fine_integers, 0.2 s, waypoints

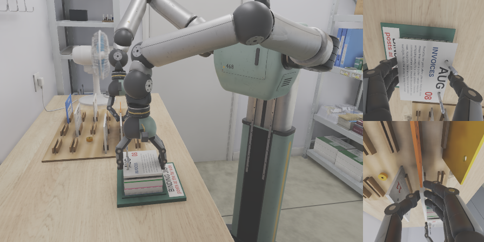R 463 -319 103, 18 30 -94, -85 52 0, 2, tips 0 -12 145, 23 7 147, 0 8 147, -23 8 147. L 593 -2 79, -2 1 -100, 86 -52 -2, 100, tips 0 60 145, 23 -58 147, 0 -58 147, -23 -59 147. Base. Camera 1026 614 485, -65 -68 -34, -73 68 3
46298,-31882,10302,-13834,24650,2506,177,0,-1192,14497,2303,730,14688,0,755,14664,-2303,786,14664,59302,-234,7933,-27197,-15324,97,10041,0,5964,14548,2303,-5843,14680,0,-5847,14678,-2303,-5856,14717,0,0,0

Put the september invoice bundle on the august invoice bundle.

46296,-31923,12044,-13837,24649,2505,0,0,-135,14046,2303,190,14440,0,224,14458,-2303,284,14466,59310,-237,7966,-27194,-15317,100,8654,0,5866,14548,2303,-5795,14680,0,-5797,14678,-2303,-5807,14717,0,9,1
